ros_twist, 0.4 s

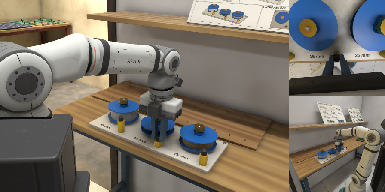R 262 -234 39, 0 0 -100, -59 -81 0, 15. Base. Camera -397 -123 438, 92 -9 -38, -9 -100 3

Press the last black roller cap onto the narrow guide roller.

twist: {linear: {x: 0.000, y: 0.000, z: 0.025}, angular: {x: 0.00, y: -0.01, z: 0.00}}
gripper: {position: 0.033}
cmd_vel: {linear: {x: 0.000, y: 0.000}, angular: {z: 0.000}}
